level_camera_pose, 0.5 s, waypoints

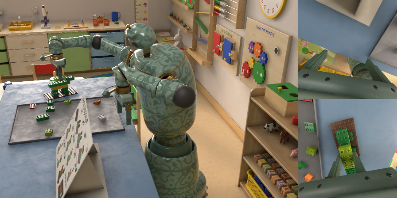R -548 780 1963, 0 100 -1, -53 1 85, 31. L -114 729 1361, 0 100 0, -39 0 92, 110. Base. Camera 893, 0 43 90, 100 0 0
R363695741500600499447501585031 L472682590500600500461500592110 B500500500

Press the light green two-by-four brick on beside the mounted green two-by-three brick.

R364697742500600499447501585000 B500500499
